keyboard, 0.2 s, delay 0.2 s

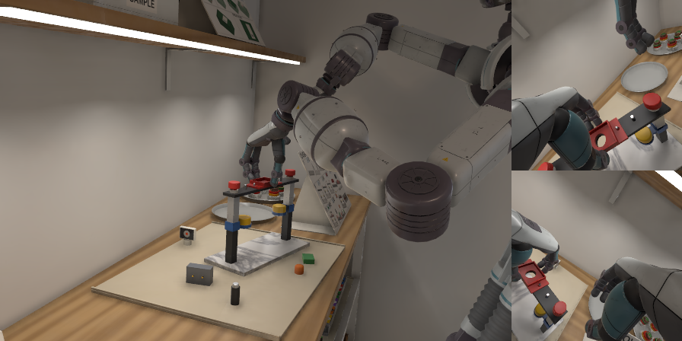R 136 185 1479, 0 100 0, -95 0 31, 44, tips 21 26 153, 34 90 155, 9 90 155. L 36 276 1319, 1 100 -1, 77 -1 -63, 48, tips 22 -23 154, 33 -91 155, 9 -90 154. Base. Camera 1327, 1 19 98, 100 -5 0

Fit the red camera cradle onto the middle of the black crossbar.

L> r5 z11 thumb 0 6 0 index 0 -7 0 middle 0 -6 0
